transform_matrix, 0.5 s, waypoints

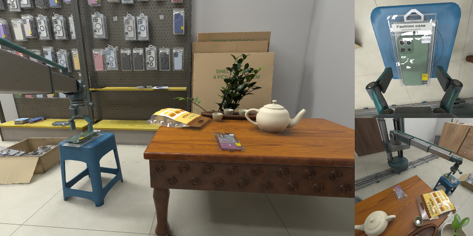R 966 368 382, 0 0 -100, -14 -99 0, 96. Base. Camera 146 -221 679, 96 9 -26, 10 -100 -1
matrix: 0.991 -0.136 -0.001 0.966 -0.136 -0.991 0.003 0.368 -0.002 -0.003 -1.000 0.382; gripper: 0.096
base: 0.000 0.000 0.000

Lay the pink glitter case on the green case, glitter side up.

matrix: 0.995 -0.100 0.000 0.932 -0.100 -0.995 -0.031 0.197 0.004 0.030 -1.000 0.436
